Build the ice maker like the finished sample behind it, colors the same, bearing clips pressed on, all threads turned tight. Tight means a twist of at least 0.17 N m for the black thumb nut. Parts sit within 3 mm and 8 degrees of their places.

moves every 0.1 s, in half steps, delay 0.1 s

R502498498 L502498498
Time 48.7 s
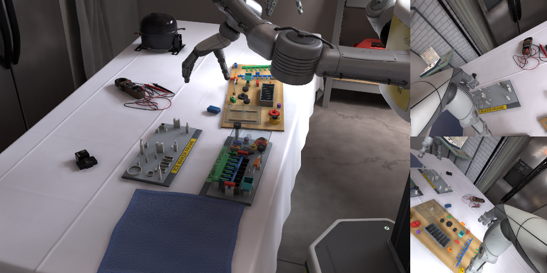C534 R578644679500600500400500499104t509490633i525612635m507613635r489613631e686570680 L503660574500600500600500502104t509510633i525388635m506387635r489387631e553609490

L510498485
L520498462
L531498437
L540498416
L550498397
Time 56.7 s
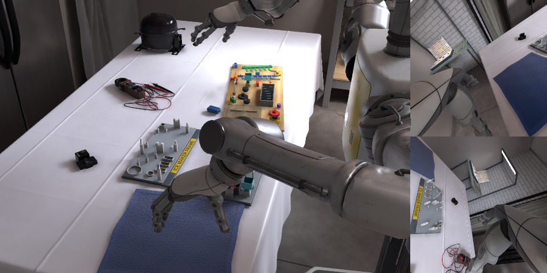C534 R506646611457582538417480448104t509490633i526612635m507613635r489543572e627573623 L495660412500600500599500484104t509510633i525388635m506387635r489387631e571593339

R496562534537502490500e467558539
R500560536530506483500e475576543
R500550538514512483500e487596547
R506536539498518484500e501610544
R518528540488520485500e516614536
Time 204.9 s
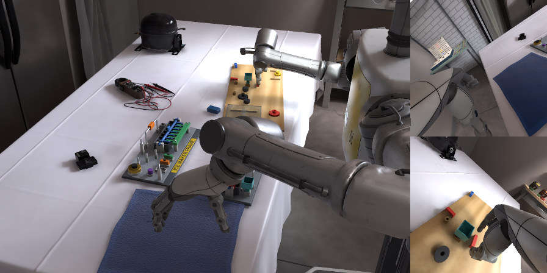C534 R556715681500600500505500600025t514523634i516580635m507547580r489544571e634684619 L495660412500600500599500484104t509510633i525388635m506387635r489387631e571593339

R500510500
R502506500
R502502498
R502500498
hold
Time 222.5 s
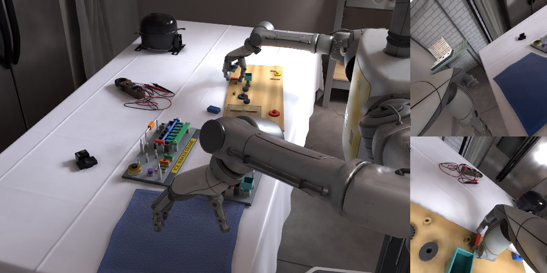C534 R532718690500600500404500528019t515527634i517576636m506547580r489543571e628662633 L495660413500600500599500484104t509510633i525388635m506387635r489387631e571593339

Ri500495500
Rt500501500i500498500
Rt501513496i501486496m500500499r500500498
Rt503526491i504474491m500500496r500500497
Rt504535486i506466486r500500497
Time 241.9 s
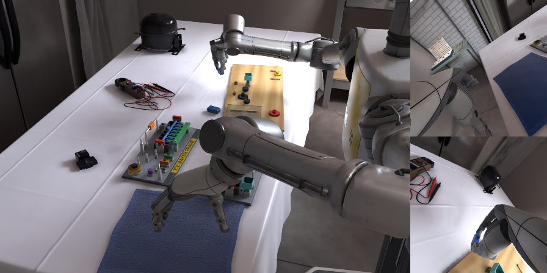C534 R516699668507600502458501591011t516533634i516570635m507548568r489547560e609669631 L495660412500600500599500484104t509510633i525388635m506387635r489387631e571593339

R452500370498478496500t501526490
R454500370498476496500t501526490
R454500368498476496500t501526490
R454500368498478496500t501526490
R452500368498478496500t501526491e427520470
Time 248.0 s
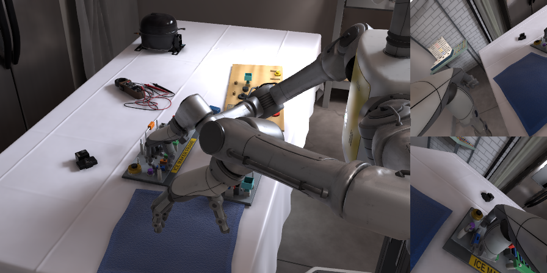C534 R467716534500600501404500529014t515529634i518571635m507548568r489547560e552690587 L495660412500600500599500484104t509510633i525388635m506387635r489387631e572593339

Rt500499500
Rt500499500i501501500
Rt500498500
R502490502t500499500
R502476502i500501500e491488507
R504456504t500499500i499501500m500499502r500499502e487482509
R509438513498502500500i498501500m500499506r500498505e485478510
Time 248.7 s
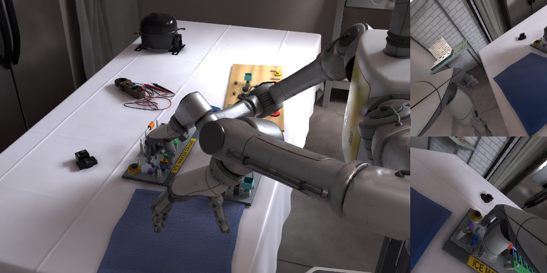C534 R467713534500600501404500529017t515528634i519573635m507548568r489547560e551689587 L495660412500600500599500484104t509510633i525388635m506387635r489387631e572593339

R520434534498506500500i498501500m500498508r500499506e498480522
R539440565500508500500m500499508r500499506e517484544
R554458593500510500500i499501500m500500506r500499505e543492563
R564476608500512500500m500501504r500498504e566496574
R569490616500512498500m500500502r500499503
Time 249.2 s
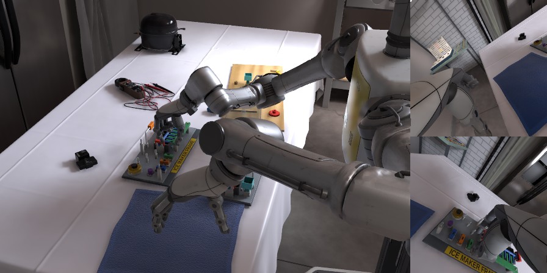C534 R476700548499600500406499535017t515527634i517574635m507546578r489545569e555686596 L495660412500600500599500484104t509510633i525388635m506387635r489387631e572593339

R571496619500512498500m500500502r500499502
R573500619500512498500
R573500617502512500500
R573500617502512500500e607476566
R574498615500512498500
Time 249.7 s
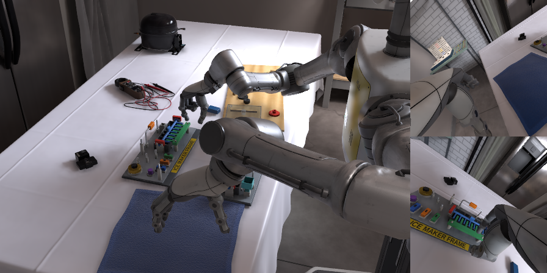C534 R494699578499600500410499544018t515527634i517574635m507546580r489543571e579684615 L495660412500600500599500484104t509510633i525388635m506387635r489387631e572593339

R574498615500512498500
R574500615500512500500
R574500615502512500500
R574498613502510498500
R576498611502512498500
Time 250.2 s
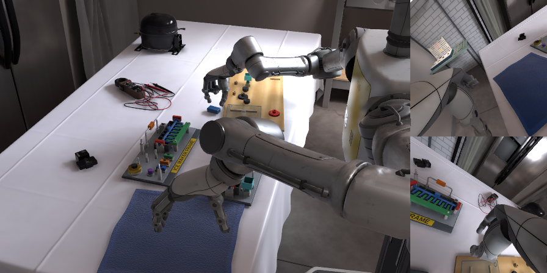C534 R513699608500600500415500553018t515527634i517574635m507547580r489543571e610675628 L495660412500600500599500484104t509510633i525388635m506387635r489387631e572593339

R576500611502512500500
R576500611502512500500
R576498613500512500500
R576498611500512500500
R578500611502512500500
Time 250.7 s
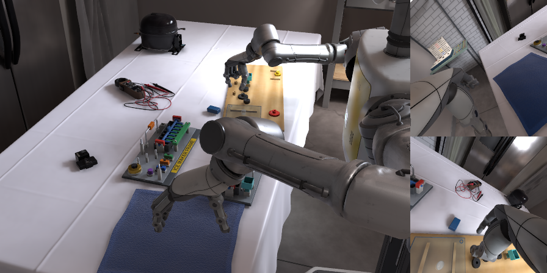C534 R532699637500600499421500562018t515527634i517574635m507547580r489543571e638666629 L495660412500600500599500484104t509510633i525388635m506387635r489387631e571593339

R578500609502512498500
R578498609502512498500e556478486
R578498609502512500500e548480487
R580500610502512500500
R580500608502512498500
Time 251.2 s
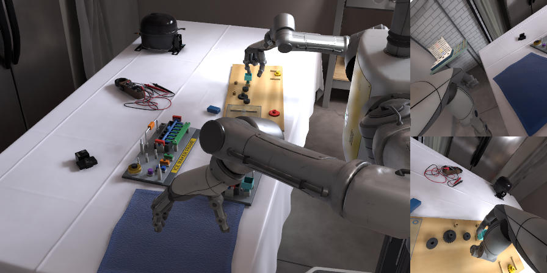C534 R552699666500600499428500569018t515527634i517574635m507547580r489543571e654661625 L495660412500600500599500484104t509510633i525388635m506387635r489387631e571593339

R578498607502512498500
R579498605502512500500
R579500603502512500500
R574506597502512500500
R563516584502510498500
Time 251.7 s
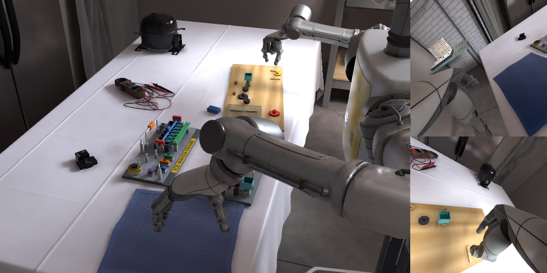C534 R572699694500600500435500576018t515527634i517574635m507547580r489543571e661657623 L495660413500600500599500484104t509510633i525388635m506387635r489387631e571593339

R547530562502508498500
R526546533
R509550511500504500500
R502542500
R500526498
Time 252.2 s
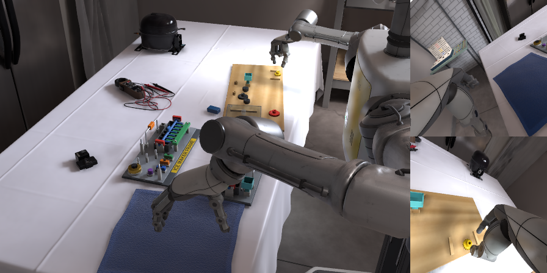C534 R581709705500600499440501580018t515527634i517574635m507547580r489543571e659660623 L495660413500600500599500484104t509510633i525388635m506387635r489387631e571593339

R500510496
hold
hold
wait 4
R500500498t500503500i499499500
Rt501504500i500497500
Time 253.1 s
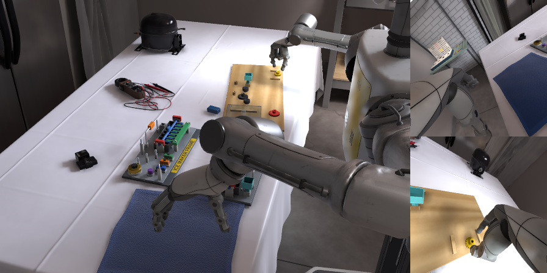C534 R581711705500600500440500580018t515527634i517574635m507547580r489543571e659662623 L495660413500600500599500484104t509510633i525388635m506387635r489387631e571593339

R502502498
R502502498t500503500i500496500
R502504498t501503500i500497500
R500504498i500497500
R500508498
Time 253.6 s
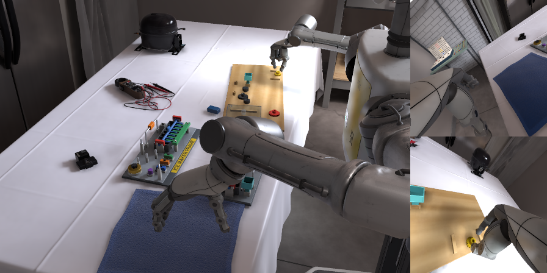C534 R581713705500600500440500580010t516532634i517570635m507547580r489543571e658662623 L495660413500600500599500484104t509510633i525388635m506387635r489387631e571593339

R502512498t500510497i501490497m500500498r500500498
R502514498t500500501i500499500m500501500r500500501
R502512498t500505499i501495499m500500499r500500499
R500506498t501512496i502489496m500500497r500501498
R500504498t501514495i502486495r500500497
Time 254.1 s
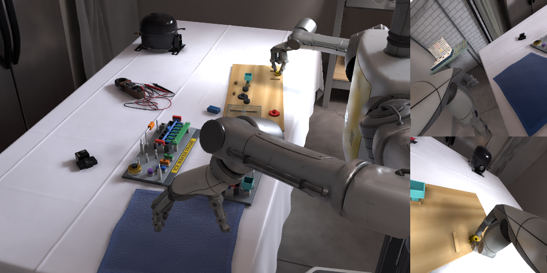C534 R581716705500600500440500580003t516536633i517565634m507547579r489543571e658664622 L495660413500600500599500484104t509510633i525388635m506387635r489387631e571593339

Rt501514496i502487496m500500496r500500497
Rt501514495i502486495m500500497r500500497
Rt501515495i503485495m500500497r500500497
Rt501513496i502487496m500500497r500500497
Rt500510497i501489497m500500497r500501497
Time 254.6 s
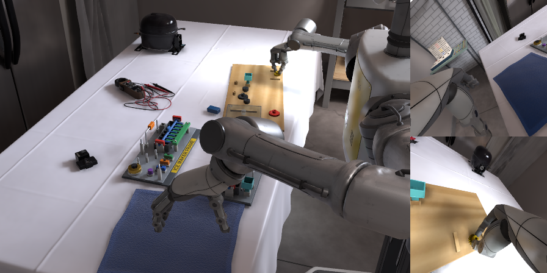C534 R581716705500600500440500580001t517538633i518564634m507547574r489544566e658664622 L495660412500600500599500484104t509510633i525388635m506387635r489387631e571593339

Rt500512496i501488496m500500497r500501497
Rt501512496i502487495m500500497r500501497
Rt501514496m500500497r500501498
Rt501514496m500501498r500501498
Rt501514496i502487496r500501499
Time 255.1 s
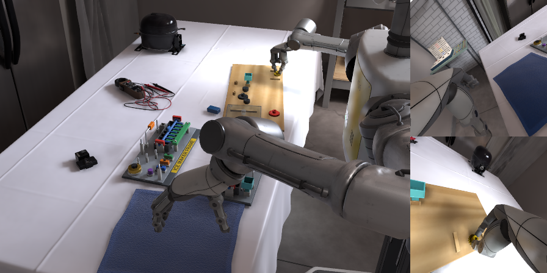C534 R581716705500600500440500580001t517538633i518563634m507547569r489545561e658664622 L495660412500600500599500484104t509510633i525388635m506387635r489387631e571593339

Rt501514496m500501499r499501499
R502498498t501514495
R502486498t501514495i502486495e506486503
R500468498t501513496
R498444496502496500500t500510497i501490496
R495428489500492500500t499504499i500497499
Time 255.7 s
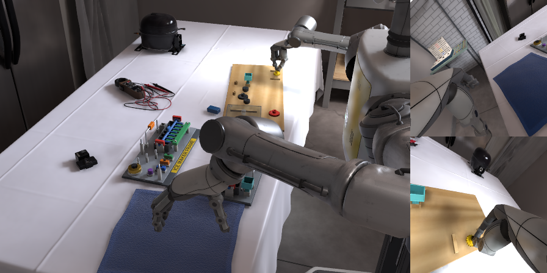C534 R580712705500600500439500580000t518544632i518557633m507548568r488546560e659662623 L495660413500600500599500484104t509510633i525388635m506387635r489387631e571593339

R477418469500486500500t499499501i500502501
R458420443500480500500t499495502i499506502m499499512r501497511
R439436419500476500500t499500500i500501500m499499510r501497509
R430456406498476500500t499497502i499503502m499500510r501498509
R451478434498484500500t500501501m500500504
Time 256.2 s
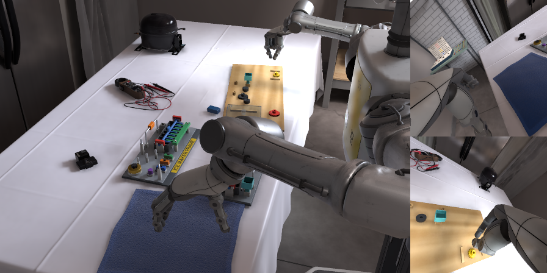C534 R571694692500600501428500569000t517542633i518560634m507547577r489543569e661654624 L495660412500600500599500484104t509510633i525388635m506387635r489387631e571593339

Ri499501502r500500502
R498498496t500504500i500496500m500500501
R502498500t501504500i501495500
R506498503500498500500t499495500i500502500
R515498514500490500500t498490500i499507500
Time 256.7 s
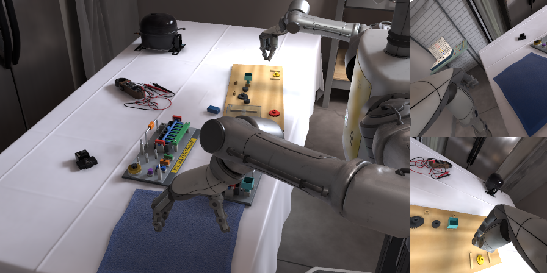C534 R566693686500600500424500565000t518544634i518559636m507547580r489543571e661653625 L495660413500600500599500484104t509510633i525388635m506387635r489387631e571593339

R525498529500482500500t498489500i499509500
R541500549500472500500
R550510560500462500500
R550534560500456502500
R541556551502454502500
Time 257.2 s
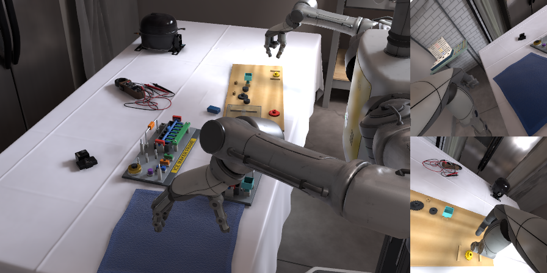C534 R575695697501600500411501546008t516533634i517568636m507547580r489543571e661649626 L495660412500600500599500484104t509510633i525388635m506387635r489387631e571593339

R527568531502458500500
R513564513502466500500
R506548503500476500500
R504532498500486498500
R502514496
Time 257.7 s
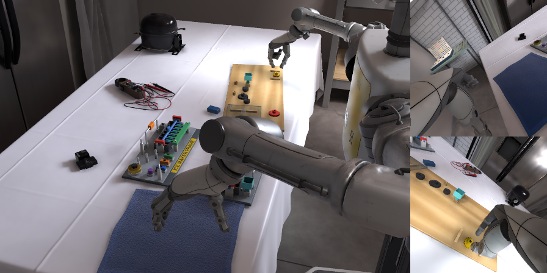C534 R579710703499600499401500517008t516533634i517568636m507547580r489543571e652655629 L495660413500600500599500484104t509510633i525388635m506387635r489387631e571593339

hold
hold
hold
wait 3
R500502498502500502500
R498508496
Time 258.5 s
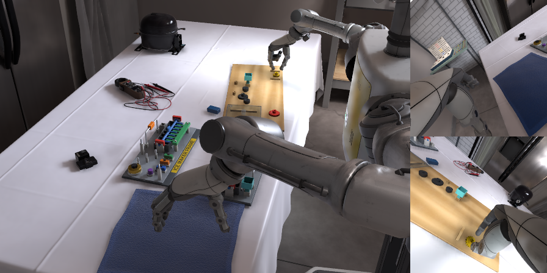C534 R579711703500600500401500516008t516533634i517568636m507547580r489543571e651655629 L495660413500600500599500484104t509510633i525388635m506387635r489387631e571593339

R498514496
R500514498
R502512498
R502508498
R502506498
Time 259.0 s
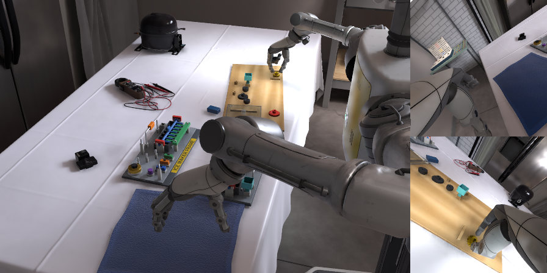C534 R579715703500600500401500516008t516533634i517568636m507547580r489543571e650658628 L495660413500600500599500484104t509510633i525388635m506387635r489387631e571593339

R502504498
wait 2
R500496498
hold
Rt500502500i500497500
Rt501506500i500494500
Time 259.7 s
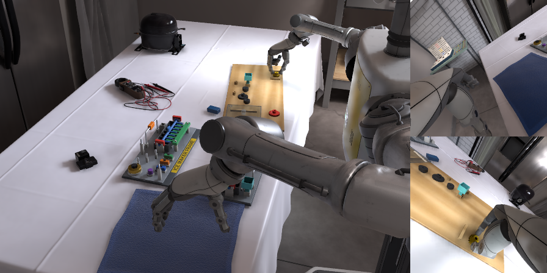C534 R579716703500600500401500516008t516533634i517568636m507547580r489543571e650658628 L495660413500600500599500484104t509510633i525388635m506387635r489387631e571593339

hold
Rt501505500i501494500
Rt500503499i501495498
Rt501509497i502489496m500500497r500500498
Rt502516494i503484493r500500497
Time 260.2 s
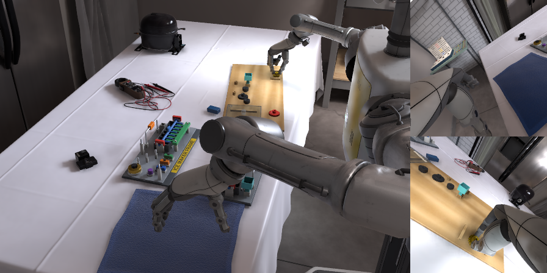C534 R579716703500600500401499516003t516536635i517563636m507547580r489543571e650658628 L495660413500600500599500484104t509510633i525388635m506387635r489387631e571593339

Rt502518494i503484494m500500496r500500497
Rt502518494i503483494m500500497r500500497
Rt502517494m500500497r500500497
Rt502517494m500500497r500500497
Rt502517494i501483493m500500497r500500497
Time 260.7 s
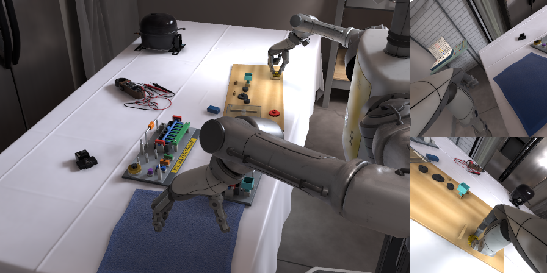C534 R579716703500600500401500516001t516538634i519562636m507547575r489543566e650658628 L495660413500600500599500484104t509510633i525388635m506387635r489387631e571593339

Rt502516494m500500497r500501497
R502496498t502516494m500500497r500501497
R502482498
R500464498t502517495i503484494m500500497r500501498
R499444494500496500500t502517495m500500497
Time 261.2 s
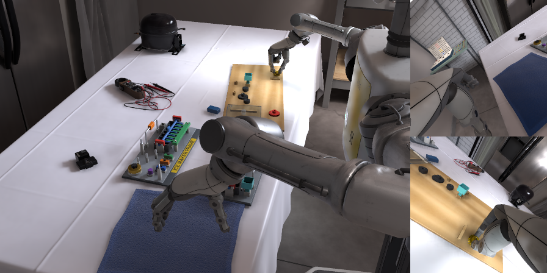C534 R579714703499600500401499516001t516537634i517561635m507548571r489544562e651658628 L495660413500600500599500484104t509510633i525388635m506387635r489387631e571593339

R495430487500490500500t502517494m500501497
R477420469500482500500t502518494r499501499
R458422445500476500500
R441436419500472500500e505472507
R428454403498470500500e499478506
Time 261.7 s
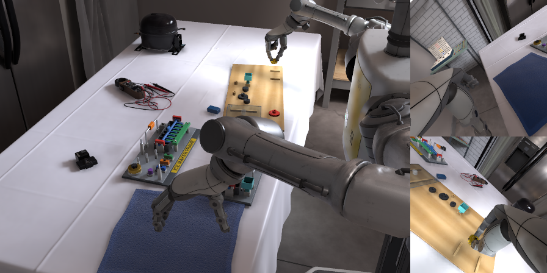C534 R573697695500600501400500502002t516538634i518562636m507549568r489546561e653651630 L495660413500600500599500484104t509510633i525388635m506387635r489387631e571593339

R421474395498470500500
R418486392498468500500
R418494390498468502500
R416496392498468502500
R418498392498470502500e460496516
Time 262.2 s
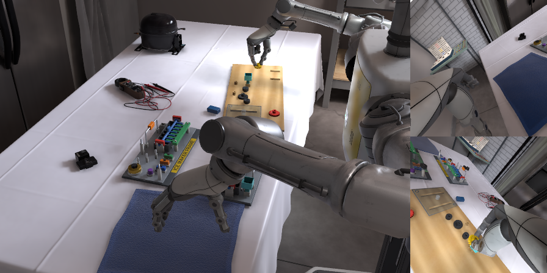C534 R552692668500600501403500475001t516538634i518562636m507549568r488546561e650648631 L495660413500600500599500484104t509510633i525388635m506387635r489387631e571593339

R418498392500470502500
R418498390500468502500
R418498390498468502500
R418498392498468502500
R418498392500470502500
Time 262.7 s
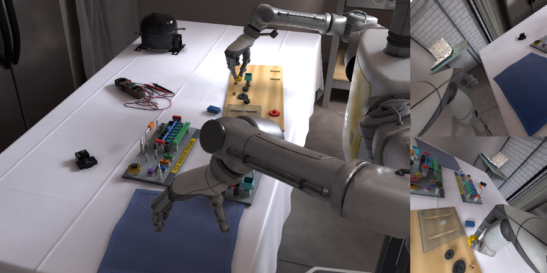C534 R531692641500600501414501449001t516538634i518562636m507549568r488546561e637646636 L495660412500600500599500484104t509510633i525388635m506387635r489387631e571593339

R416498392500470502500
R416498392498470502500
R416498392498468502500
R418498390498468502500
R418498390498468502500
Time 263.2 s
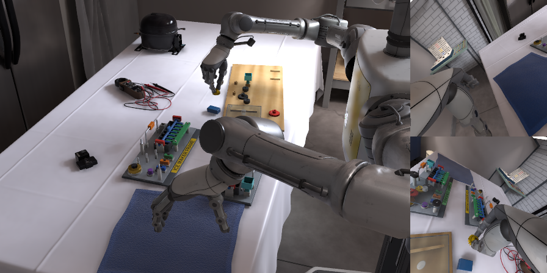C534 R509692614500600501431501428001t516538634i518562636m507549568r488546561e613650638 L495660412500600500599500484104t509510633i525388635m506387635r489387631e571593339

R416498392500470502500
R418496392500470502500
R418496392500470502500
R420498392498468502500
R419498394500468502500
